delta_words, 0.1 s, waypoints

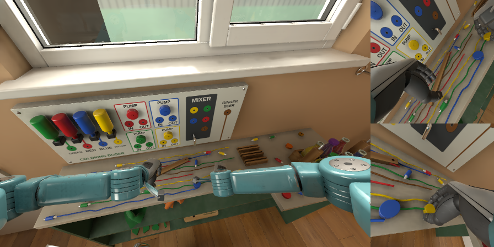R 140 626 291, 0 100 0, 38 0 93, 25, tips 15 27 124, 21 66 126, 4 67 125. L -117 539 252, 0 100 0, -14 0 -99, 35, tips 15 -22 124, 21 -72 126, 4 -72 126. Base. Camera 641, 0 69 72, 100 0 0

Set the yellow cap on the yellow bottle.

R down 1 tipaway 0 close 15t501514497i499489497m500495499 L right 0 close 1t500500500i500500500m500499500 B500500500
